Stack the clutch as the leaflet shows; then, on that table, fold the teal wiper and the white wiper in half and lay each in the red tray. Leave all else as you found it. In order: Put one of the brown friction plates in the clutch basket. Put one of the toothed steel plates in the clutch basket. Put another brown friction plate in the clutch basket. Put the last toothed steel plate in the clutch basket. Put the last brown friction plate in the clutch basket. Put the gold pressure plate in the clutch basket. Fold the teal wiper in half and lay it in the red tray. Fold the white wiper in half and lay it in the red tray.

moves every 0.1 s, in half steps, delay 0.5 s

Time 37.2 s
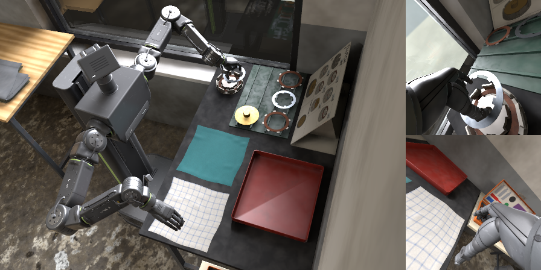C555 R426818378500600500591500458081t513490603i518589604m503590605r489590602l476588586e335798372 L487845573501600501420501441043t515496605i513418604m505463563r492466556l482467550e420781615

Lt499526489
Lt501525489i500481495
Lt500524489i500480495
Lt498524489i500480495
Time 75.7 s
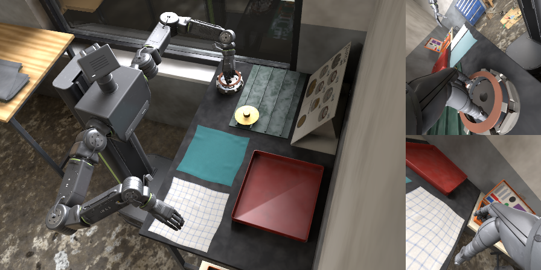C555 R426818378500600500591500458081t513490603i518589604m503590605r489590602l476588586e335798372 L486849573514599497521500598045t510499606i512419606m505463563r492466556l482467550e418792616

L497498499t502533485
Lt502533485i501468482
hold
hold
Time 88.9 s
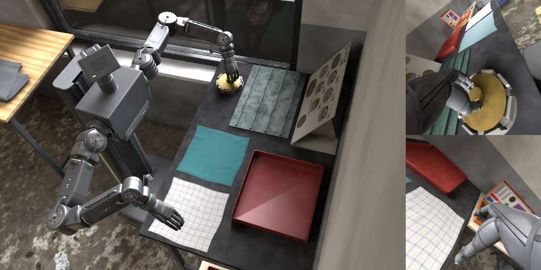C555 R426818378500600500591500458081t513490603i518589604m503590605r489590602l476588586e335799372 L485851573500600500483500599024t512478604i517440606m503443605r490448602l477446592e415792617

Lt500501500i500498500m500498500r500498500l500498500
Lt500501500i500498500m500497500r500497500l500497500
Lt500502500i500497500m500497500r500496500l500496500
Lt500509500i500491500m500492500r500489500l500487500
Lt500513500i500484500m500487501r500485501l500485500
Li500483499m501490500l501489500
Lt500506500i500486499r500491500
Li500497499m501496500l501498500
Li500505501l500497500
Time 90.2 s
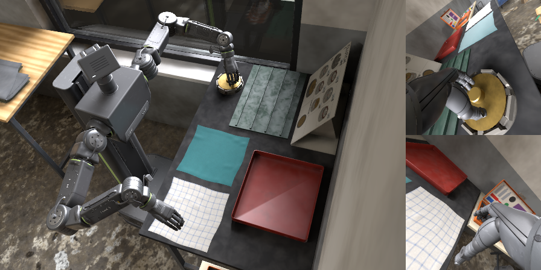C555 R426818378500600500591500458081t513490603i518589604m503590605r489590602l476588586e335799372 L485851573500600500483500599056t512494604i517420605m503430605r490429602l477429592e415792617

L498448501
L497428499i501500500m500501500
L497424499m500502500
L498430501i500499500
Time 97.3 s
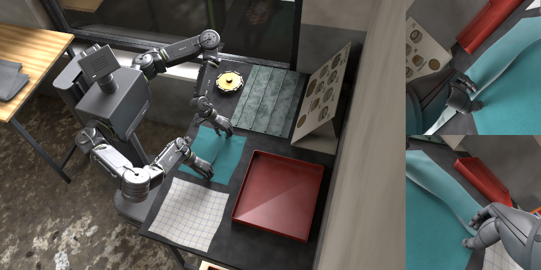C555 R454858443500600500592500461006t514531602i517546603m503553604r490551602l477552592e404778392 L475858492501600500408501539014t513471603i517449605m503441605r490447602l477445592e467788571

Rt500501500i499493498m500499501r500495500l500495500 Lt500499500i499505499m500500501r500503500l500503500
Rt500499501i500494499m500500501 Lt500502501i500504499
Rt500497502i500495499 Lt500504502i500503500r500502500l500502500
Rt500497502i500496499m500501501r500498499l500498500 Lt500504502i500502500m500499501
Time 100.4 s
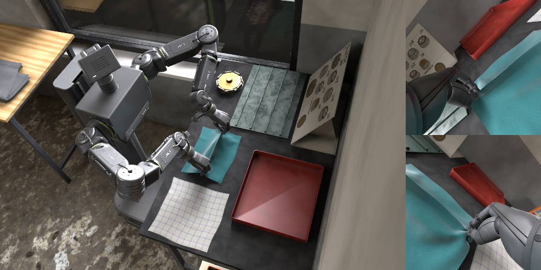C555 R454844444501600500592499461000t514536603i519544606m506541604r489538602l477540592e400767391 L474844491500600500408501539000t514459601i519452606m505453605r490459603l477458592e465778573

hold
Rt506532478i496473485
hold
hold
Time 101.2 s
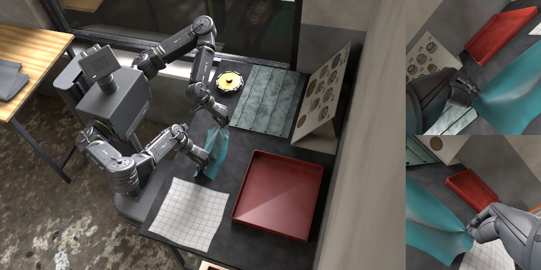C555 R454835444500600500592500461000t513539602i519544606m504535601r489538602l477540592e398760393 L474835491500600500408500539000t514459601i519452606m505453605r490459603l477458592e464770573

R498476501 L498476501
R497456499 L498456501
R496436499 L498436501e486460507
R502422493 L504422492e483444500
R515414476499500498500 L514416478499500498500e486442484
R533424455498500494500 L531424455499498496500e497450461
R551448429497498492500 L550448430497498492500e512464437
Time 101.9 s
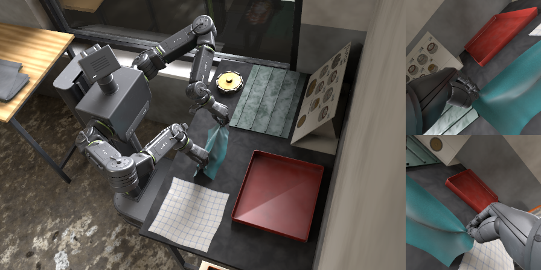C555 R455833444500600500592500461000t513539602i519544606m504535601r489538602l477540592e397758393 L474833491500600500408500539000t514459601i519452606m505453605r490459603l477458592e463769573

R566472409496498489500 L564472410496498489500e521478414
R574490398496498489500 L573488398495498487500e526492400
R577498393495498487500 L575496393493498487500e526500398
R577500393495498487500 L577498393493498487500e523508397
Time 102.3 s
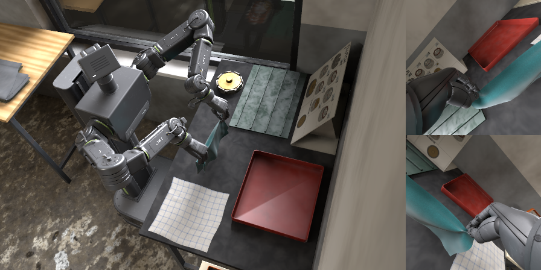C555 R458819440502600499592498461000t513539602i519544606m504535601r489538602l477540592e392753391 L477819487501600500408501539000t514459601i519452606m505453605r490459603l477458592e461761572

R578500395493498487500 L576500395493496487500e519512396
R576502395493498487500 L574502398493496486500e515520397
R572506403493498487500 L569508406493498487500e513530404
R564518416496498489500 L562522421494498489500e513540421
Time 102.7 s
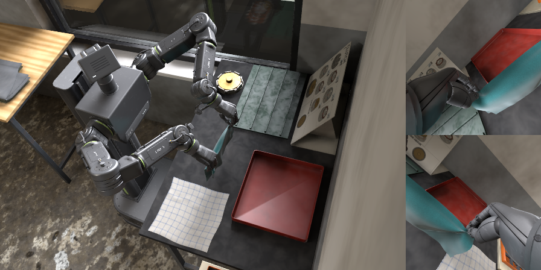C555 R468817426506600498592493463000t513539602i519544606m504535601r489538602l477540592e388756387 L488817473506600498407506537000t514459601i519452606m505453605r490459603l477458592e465758558

R554534437497498491500 L552540442497500491500
R547554458 L546556463
R542564475 L543566477
R545566482e545538518 L547566482
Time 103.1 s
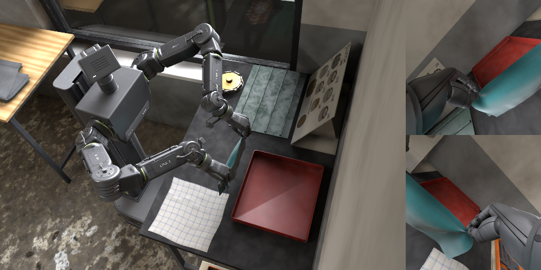C555 R482817408513599495592486464000t513539602i519544606m504535601r489538602l477540592e388760385 L501818455513599495407514535000t514459601i519452606m505453605r490459603l477458592e467760542

R549566483 L550564485
R551564482 L549564483
R549564483 L550564485
R547566482 L548566485e500548458
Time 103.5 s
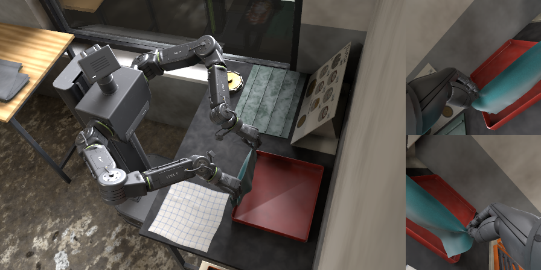C555 R490825400516599494592484465000t513539602i519544606m504535601r489538602l477540592e392766385 L509826448515599495408516535000t514459601i519452606m505453605r490459603l477458592e469767533

R545566484 L548566485
R545566484 L546566486
R543564485 L544562487
R540558486 L539558491
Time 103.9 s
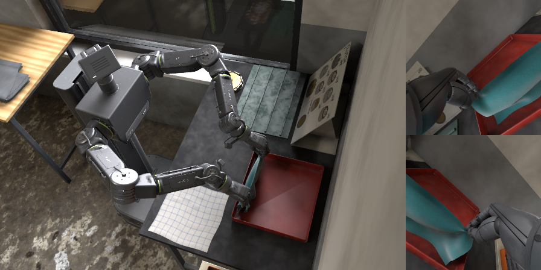C555 R497834398516599494592483465000t513539602i519544606m504535601r489538602l477540592e399772389 L516834445516599494408516535000t514459601i519452606m505453605r490459603l477458592e470774528

R532550489 L533550491
R526540491 L528540495
R521532493 L524532496
R519526493 L520526497
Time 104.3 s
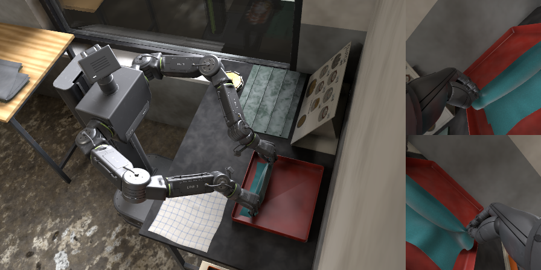C555 R506846394516599494592483465000t513539602i519544606m504535601r489538602l477540592e406780393 L525846442515599494408516535000t514459601i519452606m505453605r490459603l477458592e469782522

R513520495 L515522499
R508512497
hold
hold
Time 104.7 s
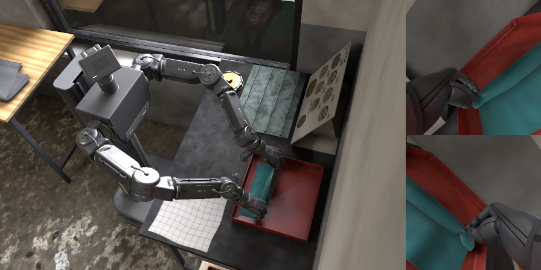C555 R510852392516599494592483465000t513539602i519544606m504535601r489538602l477540592e410787398 L529851441516599494408517535000t514459601i519452606m505453605r490459603l477458592e468788517

hold
hold
hold
Rt503523487i497480490m500503501r500505500l499502500
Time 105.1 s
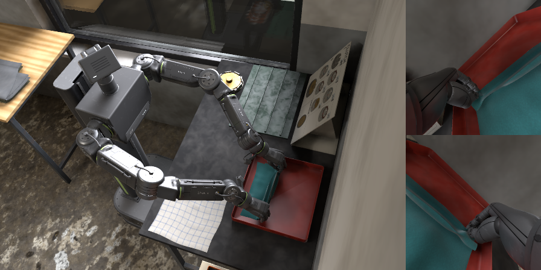C555 R512854392516599494592483465000t513539602i519544606m504535601r489538602l477540592e412790400 L531854440516599494408517535000t514459601i519452606m505453605r490459603l477458592e467791515

Rt497491501i498508501m499511503r500508500l499507500
Rt495477502m499512503r500508500l495515503
Rt495478502i498508501m499511504r500506500l496516503
Ri499508500l498516501
Ri500508500l500517499
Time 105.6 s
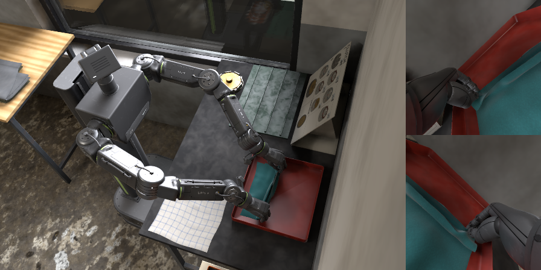C555 R513854392516599494592483465000t513539602i519544606m504536601r489539602l477540592e412790400 L531854440516599494408517535000t514459601i519452606m505453605r490459603l477458592e467791515

Ri500508500l501517497
Ri501509499l503514497
Ri501510499l504509497
Ri501511499
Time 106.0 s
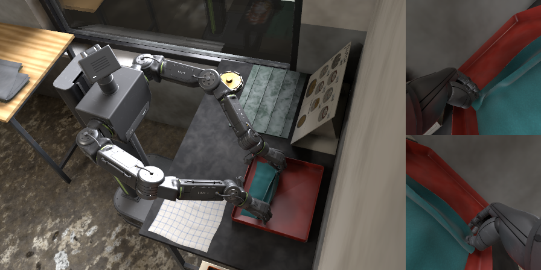C555 R512854391516599494592483465020t508519604i517555607m503548605r489548602l473560594e412790400 L531854440516599494408517535000t514459601i519452606m505453605r490459603l477458592e467791515

Ri500512499
hold
hold
hold
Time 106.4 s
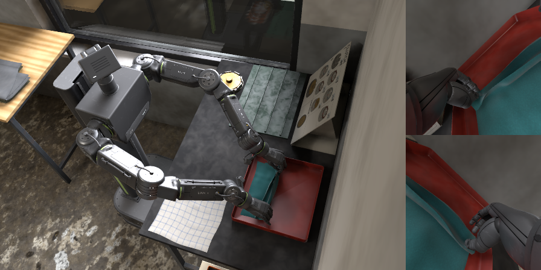C555 R512854391516599494592483465027t508517604i517566606m503548605r489548602l476577591e412790400 L531854440516599494408517535000t514459601i519452606m505453605r490459603l477458592e467791515

hold
hold
R497498503
hold
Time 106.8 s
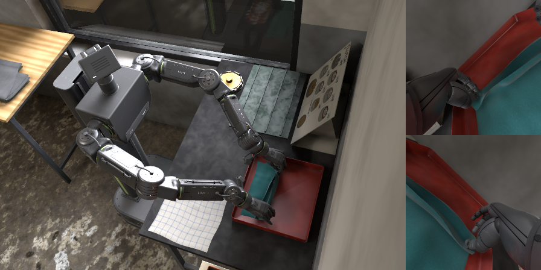C555 R512854392516599494592483465032t508517604i517576605m503548605r489548602l476578591e412790400 L531854440516599494408517535000t514459601i519452606m505453605r490459603l477458592e467791515

hold
L501498502t504475484i497521490m499508496r499497500l499498501
R499498503 L502498499t501496497i498504497m498495499r499489501l497489502
R503498501 L504498499t499523504i499484500m498483501r499474501l499477501
R504496501 L506498498t500533504i499480500m499478501r500474500l500475500
R508494497 L510496499t500536503i499477500m500480501r501483499
R511492496 L512492498t500519500i500488499m500489500r501491498l501490498
R513488495 L514486497t500506499m500496499l502495498
R511480496 L511480496
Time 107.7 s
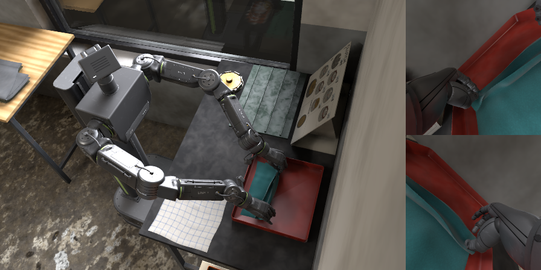C555 R513854391516599494592483465032t508517604i517576605m503548605r489548602l476578591e412790401 L532854440516599494408517535001t513462601i518449605m504447605r489448604l474447594e467791514

R508464497 L509466497t500499500r500499500
R506450500 L506452498i500501500
R503440501e506470504 L504440501
R501440502 L503440501
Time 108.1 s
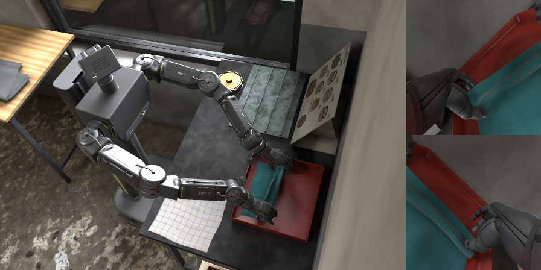C555 R515854391516599494592483465032t508517604i517576605m503548605r489548602l476578591e414792403 L534854439516599494408517535053t513494604i518428605m503428605r489429602l476428592e466792512

R501454502 L501454502
hold
hold
hold
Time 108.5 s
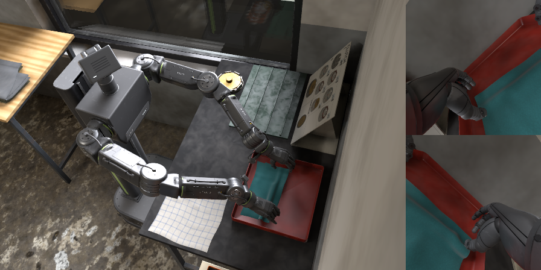C555 R517847390516599494592483465032t508517604i517576605m503548605r489548602l476578591e414789403 L536848438516599494408517535052t513493604i518429605m503428605r489428602l477427591e466790511

hold
hold
hold
hold
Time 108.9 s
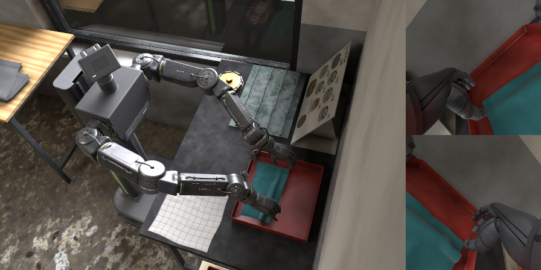C555 R517842390516599494592483465032t508517604i517576605m503548605r489548602l476578591e415786403 L536842438516599494408517535052t513493604i518429605m503428605r489428602l477427591e466787512

L495498504
hold
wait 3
Rt500498501i500502500m500503501r500504501l500501500 L497498503
Rt502487502i500506500m500514503r499515503l500505498
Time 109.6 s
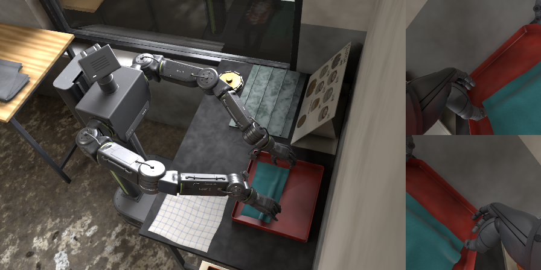C555 R517842390516599494592483465032t508517604i517576605m503548605r489548602l476578591e415786403 L536842439516599494408517535052t513493604i518429605m503428605r489428602l477427591e466787512

Rt504477501i500508500m500532502r498529503l500508496
Rt505479499i500508499m500534499r500532500
Rt504484498r500523498
Ri500503500m500511498r502512498l500504498
Rm500507499r501508498
Ri500501500
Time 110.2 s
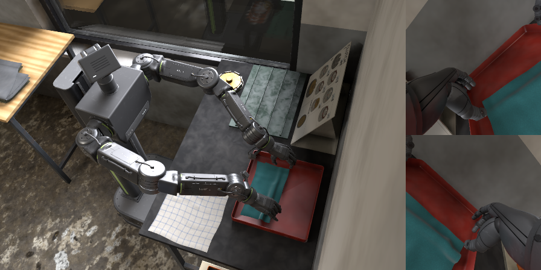C555 R517842390516599494592483465046t508510605i517580605m503556608r489557604l476581589e415786403 L536842439516599494408517535052t513493604i518429605m503428605r489428602l477427591e467787512

Ri500502499
hold
Rr500501500
hold
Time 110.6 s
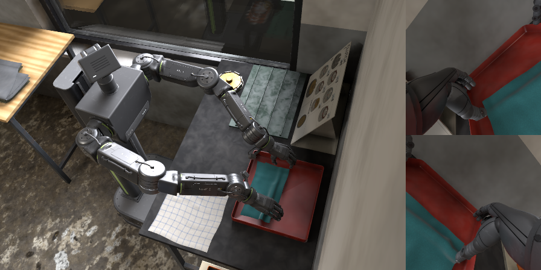C555 R517842390516599494592483465081t513491604i517587605m503586606r489585603l476586587e415786403 L536842439516599494408517535052t513493604i518429605m503428605r489428602l477427591e467787512

R490498501t500508501i500492501m500496499r500496500l500498501 L492498501t500503500i500497500m500497500r500497500l500499501
R474498498t500510502i500490502m500491500r500490500l501494503 L474498498t500504500i500495500m500496500r500496500l500498500
R451498494501500502500i500491501m500489500r500488500l501492504 L452498496501500502500r500496500e504482511
R422498489501500504500t499507500i500494500m500494500r500495500l500494503 L425498490501500504500l500498499e505470513
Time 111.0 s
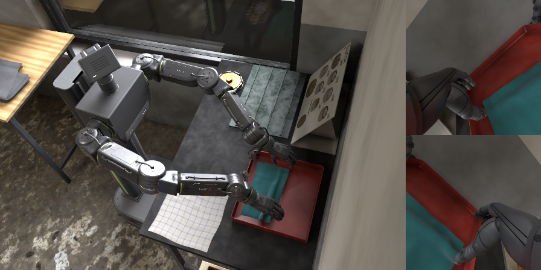C555 R517842390516599494592483465081t513490603i518589604m503590606r490590602l476588586e415786403 L536842439516599494408517535052t513493604i518429605m503428605r489428602l477427591e467787512

R395498486502502506500i500495500m500495500r500495500l500497501 L399498484502500506500
R370500480503502508500m500496500l500497501 L374500480503500508500l500498500
R354500477503502509500t500505500i500496500l500498501e390460416 L356500476503500509500
R343502474503500509500t500501500i500499500e379466419 L345500476503500509500
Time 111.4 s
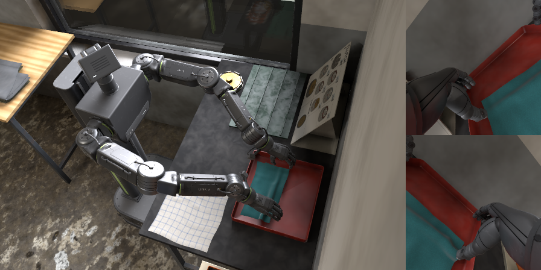C555 R515842389516599494592483465070t513498605i517580605m503582605r490581602l477583589e412784400 L533842438516599494408517535058t513496604i518425605m503425605r489425602l477425592e467786514

R339502476506500511500i500501500e370484425 L341500475503502509500
R337502476506500511500e359502431 L338500474503502509500
R337502476506500511500t500499500i500501500e357510442 L338500474503502509500
R337500476503500509500e353510454 L338500472503500509500
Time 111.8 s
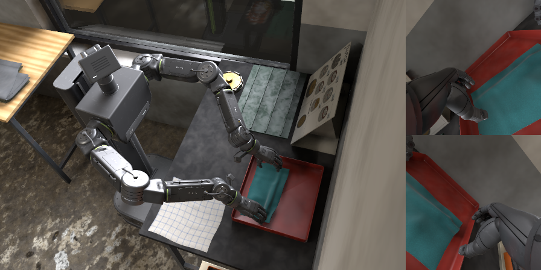C555 R497842386513599494592485464060t512503604i517575605m503576605r490576602l477578590e398777387 L516842435513599495407514535060t513497604i518424605m503425605r489424602l477423591e468780516

R337502476504500511500e348526464 L340500473504500511500
R340500478504502511500 L341502475504502511500e466482440
R346500478504502511500 L347502475503502509500e466496440
R361500479 L361500479503502508500e473520446
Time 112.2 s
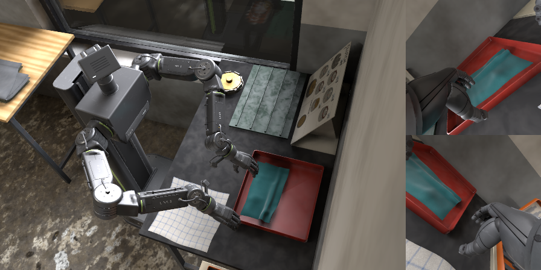C555 R472842382509600496593490463059t512504604i517576605m503576605r490576602l477577591e376776375 L491842430509600496407509536060t513497604i518424605m503425605r489424602l477423591e466776513

R380502483503500508500 L381500482503500508500
R406502486503500508500 L408500485
R432502492 L433500490502500506500e478502467
R458502496 L458502496e481492475
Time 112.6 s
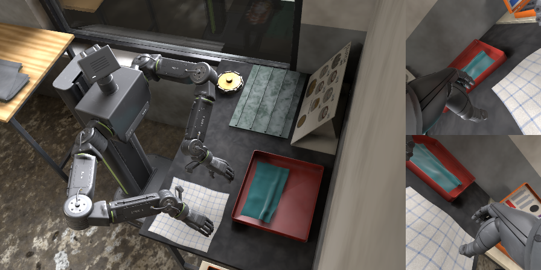C555 R446842377504600498593495462060t512503604i517576605m503576605r490576602l477577591e351780370 L466843426504600498407504537060t513497604i518424605m503425605r489424602l477423591e461773505

Le489494487
R492500501
hold
hold
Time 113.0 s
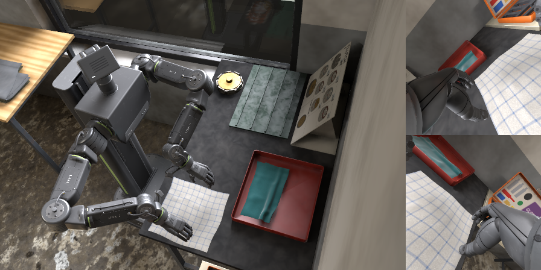C555 R430843375501600499593499462060t512503604i517576605m503576605r490576602l477577591e334785372 L449843423501600499407501537060t513497604i518424605m503425605r489424602l477423591e458777498

hold
hold
L501500502
hold
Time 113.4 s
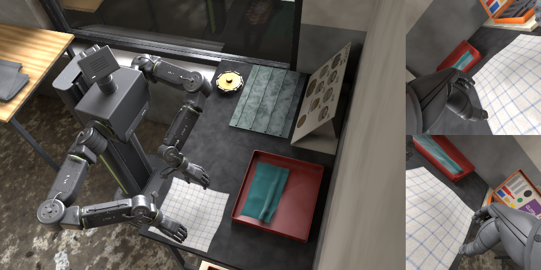C555 R427843374500600500593500462060t512503604i517576605m503576605r490576602l477577591e332786372 L447843423500600500407500537060t513497604i518424605m503425605r489424602l477423591e457776497

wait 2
R499500503 L499500503
R497514503 L499512503
R498530505 L499528504499502498500e504528499
R498544505 L499544504e502540495
R498552505 L499552504e503548497
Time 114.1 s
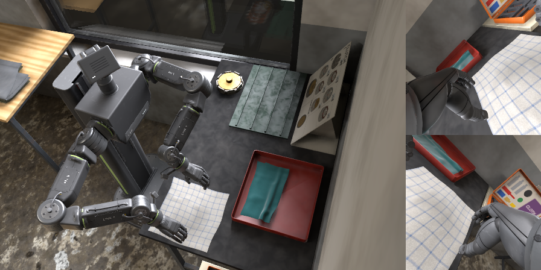C555 R427843374500600500593500462060t512503604i517576605m503576605r490576602l477577591e332786372 L447843423500600500407500537060t513497604i518424605m503425605r489424602l477423591e457776497

R498550505 L499552504500502500500e504552499
R497546503 L497546503
R499534503500500500500 L497536503
R499528503 L497528503
R499522504 L499522503
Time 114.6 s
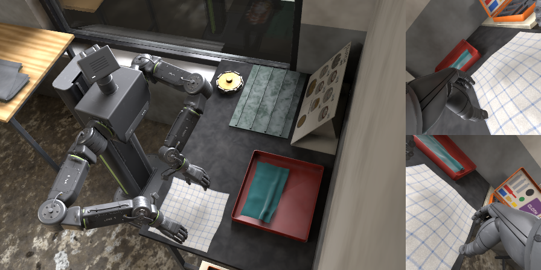C555 R427849375500600500593500462060t512503604i517576605m503576605r490576602l477577591e333786372 L447849423500600500407500537060t513497604i518424605m503425605r489424602l477423591e457781497

R499518503 L499518503e501524502
R499512503 L499512503e501516502
Le500512500
hold
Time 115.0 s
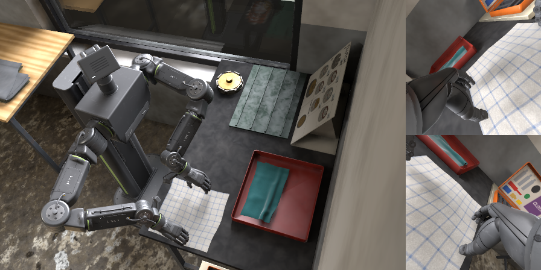C555 R427856375500600500593500462060t512503604i517576605m503576605r490576602l477577591e335787372 L447856423500600500408500538060t513497604i518424605m503425605r489424602l477423591e457787496

hold
Rm501500500
Lm500500501
Rt500503500i500497500m501497500r500497500l500497501 Lt500497500i500505500m500503500r500503500l500505501
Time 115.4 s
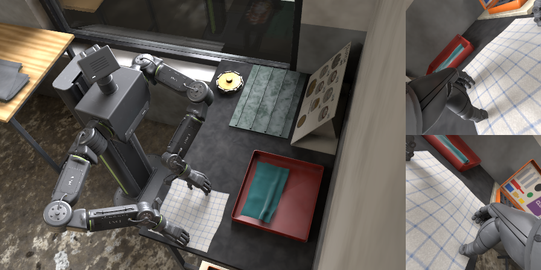C555 R427858375500600500593500462060t512503604i517576605m503576605r490576602l477577591e335787371 L447858423500600500408500538060t513497604i518424605m503425605r489424602l477423591e457789496

Rt500509500i500492500m500491500r500492500l500492501 Lt500491500i500510500m500508500r500509500l500510501
Rt500513500i500488500m500488500r500488500l500488501 Lt500488500i500513500m500512500r500512500l500513500
Rt500512500i500488500m500488500r500488500l500489500 Lt500488500i500513500m500512500r500512500l500511500
Rt500511500i500488500m500488500r500488500l500490499 Lt500489500i500512500m500512500r500512500l500511500
Rt500510500i500490500m500488500l500491500 Lt500490500i500504500m500511500r500505500l500505500
Rt500510500i500495500m500489500r500495500l500495500 Lt500491500i500504500m500505500r500505500l500504500
